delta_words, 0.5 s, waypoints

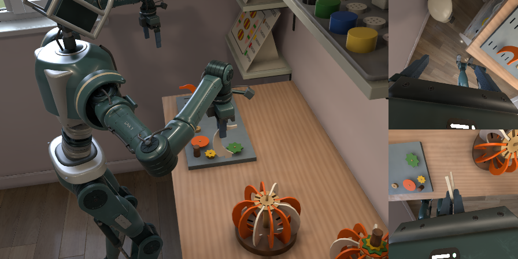R 28 786 1053, 0 100 1, 28 1 -96, 5. L -242 796 1779, 0 100 0, 50 0 -87, 110. Base. Camera 1902, -4 59 81, 100 7 0

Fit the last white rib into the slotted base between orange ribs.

R right 25 down 46 near 116 cw 37 close 5 L right 0 tipaway 0 B500500500
